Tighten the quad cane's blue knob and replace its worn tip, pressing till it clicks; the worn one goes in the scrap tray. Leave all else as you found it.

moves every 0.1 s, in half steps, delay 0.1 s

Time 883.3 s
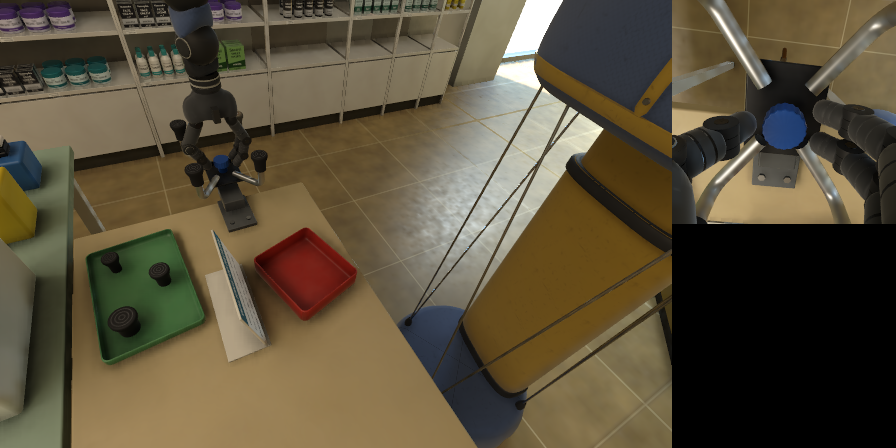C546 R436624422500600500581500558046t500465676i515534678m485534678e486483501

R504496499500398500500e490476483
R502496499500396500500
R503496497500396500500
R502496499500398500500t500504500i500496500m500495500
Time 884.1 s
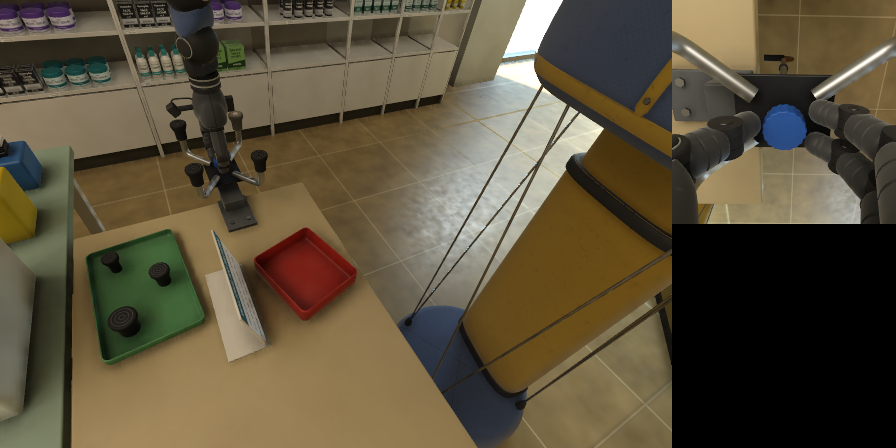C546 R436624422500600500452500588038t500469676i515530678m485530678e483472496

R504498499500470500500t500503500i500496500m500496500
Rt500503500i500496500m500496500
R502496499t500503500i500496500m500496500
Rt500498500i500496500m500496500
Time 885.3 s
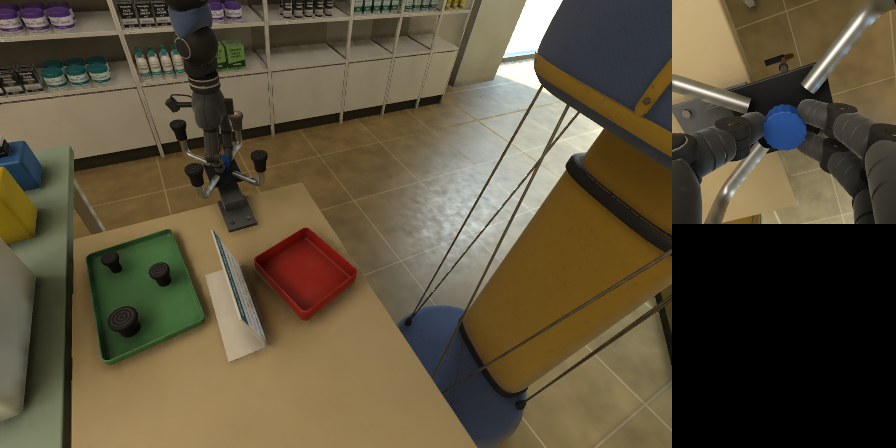C546 R435624422500600500499500600024t500475675i515520677m485522678e484478499

R504496499500602502500m500474490
R504496499500602500500
R504496499500602500500
R505496497500602500500e507526506
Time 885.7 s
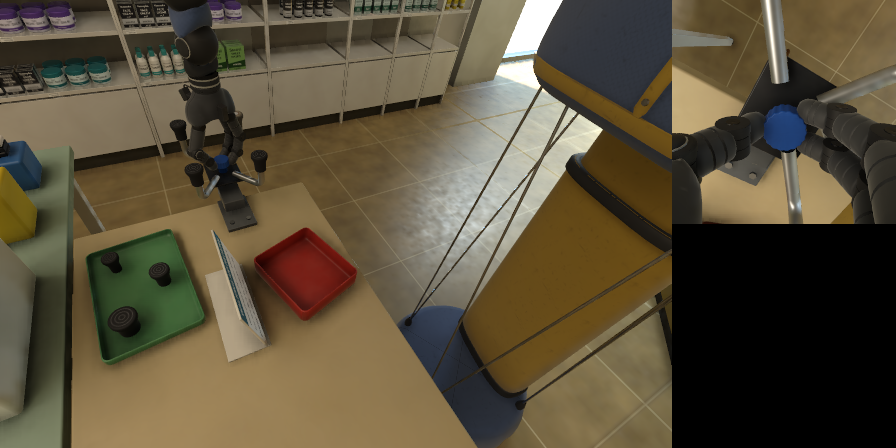C546 R435624422500600500566500575024t500475675i515520677m485522678e486483501

R505496497500602502500
R505496497500602502500
R505496497500602500500e505524503
R503496497500602500500
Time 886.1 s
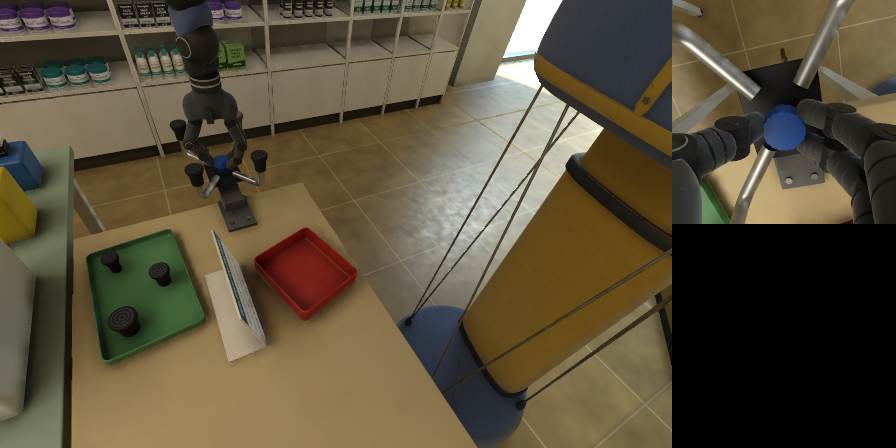C546 R436624423500600500599500511024t500474676i515520677m485521678e488488504

R503496497502602500500
R503496497502598500500e500512498
R503496497500592502500
R503496497500592502500e503514503
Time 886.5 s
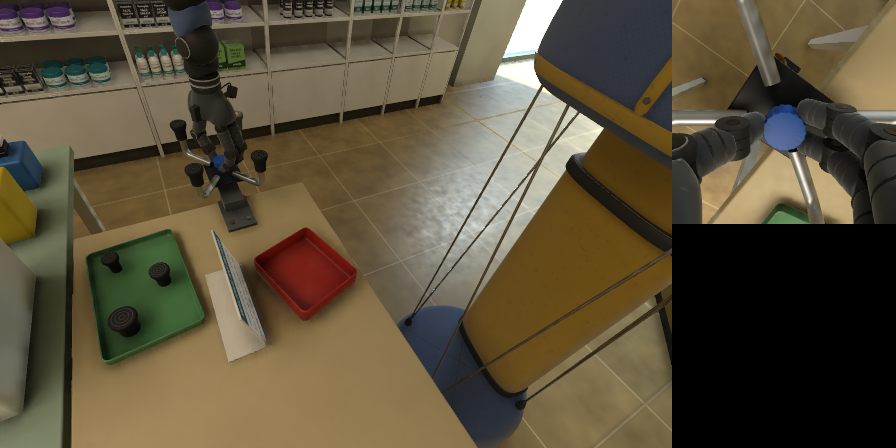C546 R436624423500600500582500443024t500474676i515520677m485521678e489492504

R503496497500598500500
R501496496500602500500e504520501
R501496496500602502500
R501496496501602502500
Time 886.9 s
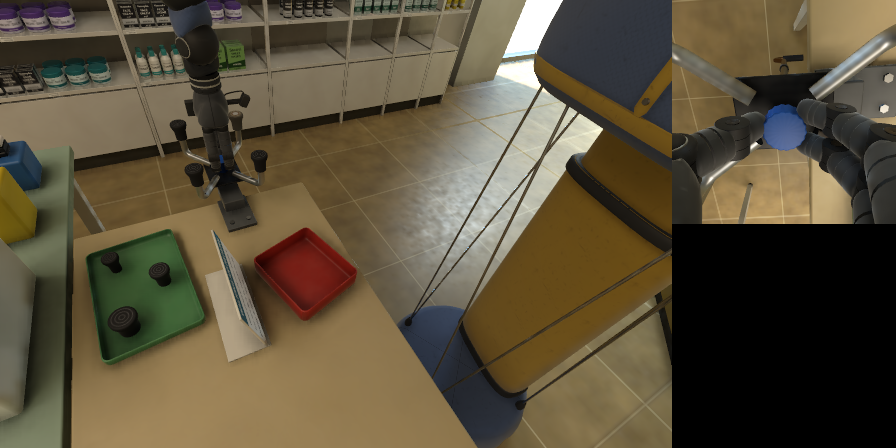C546 R436624423500600500525500403024t500474676i515520677m485521678e490495505

R501496496502602500500e502518499
R500496498500602500500
R500496498500602500500
R500496498500602502500
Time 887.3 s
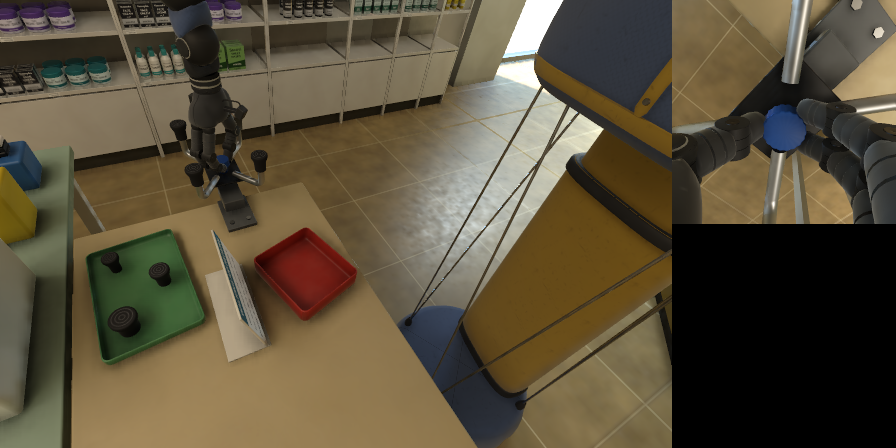C546 R436624422500600500454500411024t500474676i515520677m485521678e491499506

R500496498501602502500e506520501
R500496498500602500500
R500496498500602500500e502514499
R502494500500604500500
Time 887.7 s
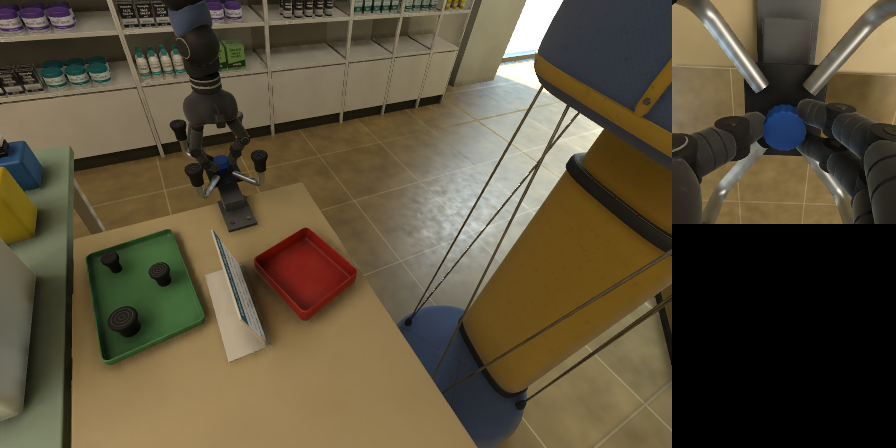C546 R436624422500600500406500465024t500474676i515520677m485521678e492503507

R502494500502594500500
R502496500500576500500
R502494500500550500500
hold
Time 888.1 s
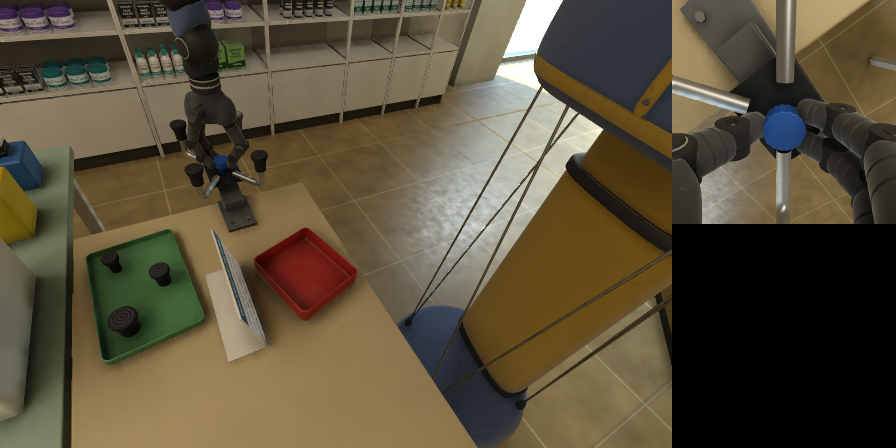C546 R436624422500600500402500521024t500474676i515520677m485521678e493506507

R502494500500506500500
hold
hold
R504494501502494500500t500516494i500489496m500487495
